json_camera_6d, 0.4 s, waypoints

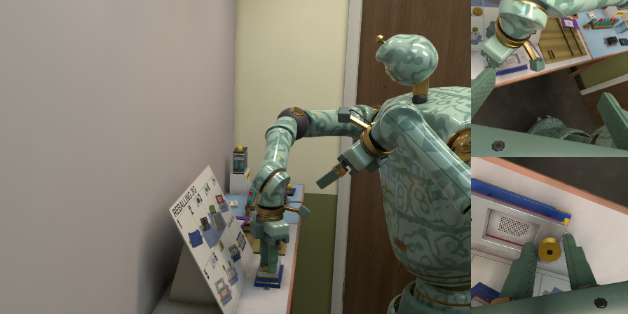R 80 262 1304, -2 98 22, 41 21 -89, 29. L 224 26 1171, -41 43 81, 66 -47 59, 110. Camera 1307, 2 -97 -22
{"right": {"position": [0.080, 0.262, 1.304], "rotation": [0.912, -0.074, 0.404, 0.410, 0.205, -0.888], "gripper": 0.029}, "left": {"position": [0.224, 0.026, 1.171], "rotation": [-0.628, -0.773, 0.088, 0.660, -0.470, 0.586], "gripper": 0.110}}

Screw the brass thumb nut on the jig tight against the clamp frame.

{"right": {"position": [0.079, 0.262, 1.304], "rotation": [0.768, -0.129, 0.628, 0.641, 0.176, -0.747], "gripper": 0.018}, "left": {"position": [0.224, 0.026, 1.171], "rotation": [-0.628, -0.774, 0.088, 0.660, -0.469, 0.587], "gripper": 0.110}}
